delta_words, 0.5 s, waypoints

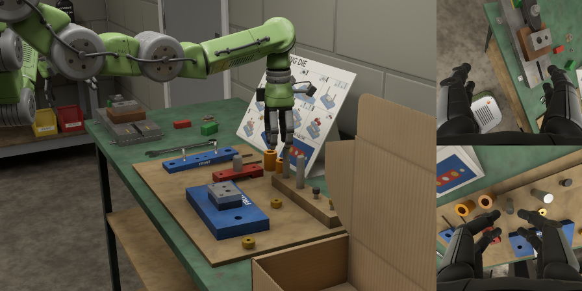R 129 479 1349, 0 100 0, 9 0 -100, 28, tips 18 -22 147, 18 22 147, -18 22 147, -18 -22 147. L -480 450 1803, 32 87 37, 94 -34 -1, 126, tips 18 74 147, 18 -74 147, -18 -74 147, -18 74 147. Base. Camera 616, -1 34 94, 100 4 0

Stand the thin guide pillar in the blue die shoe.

R left 1 down 18 near 3 tipaway 1 cw 1 close 10t500505500i500495500m500495500r500505500 L right 0 B500500500
